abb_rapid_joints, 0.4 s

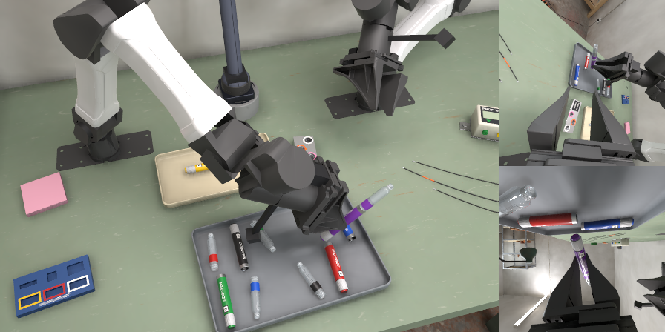R joints 41 21 110 -5 55 -32, 389 87 75, 13 87 -48, -99 6 -15, 14. L joints 60 -74 151 53 116 -116, 238 212 171, 72 -38 -58, 2 -83 56, 40. Camera 731 -139 714, -61 14 -78, 24 97 -1
T_ROB_R: MoveAbsJ [40.8,20.9,109.5,-4.7,55.1,-32.4], vmax, fine, tool0;
T_ROB_R: g_MoveTo 14.4;
T_ROB_L: MoveAbsJ [59.6,-74.0,151.2,52.6,115.6,-116.5], vmax, fine, tool0;
T_ROB_L: g_MoveTo 40.3;

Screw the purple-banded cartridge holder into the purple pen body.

T_ROB_R: MoveAbsJ [42.2,22.8,99.2,13.6,65.0,-10.7], vmax, fine, tool0;
T_ROB_R: g_MoveTo 4.4;
T_ROB_L: MoveAbsJ [57.1,-74.0,151.2,52.6,113.8,-118.0], vmax, fine, tool0;
